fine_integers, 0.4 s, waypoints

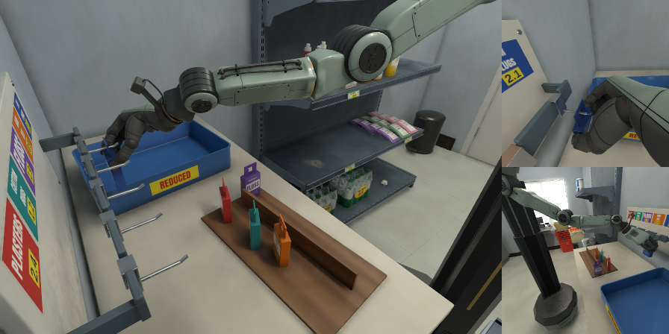R 739 600 227, 28 64 -71, 92 -40 0, 53, tips 19 20 149, 27 92 150, 5 93 150, -16 87 146. Camera 178 892 552, 45 -70 -54, -84 -54 -1
73947,59967,22730,-21527,-14135,-8780,5310,1944,2045,14860,2679,9241,15008,501,9289,14968,-1601,8695,14563

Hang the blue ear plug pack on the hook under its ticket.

74373,60938,22190,-21554,-14128,-8775,3926,2051,2999,14739,2743,8700,14957,520,8971,14910,-1604,8689,14566
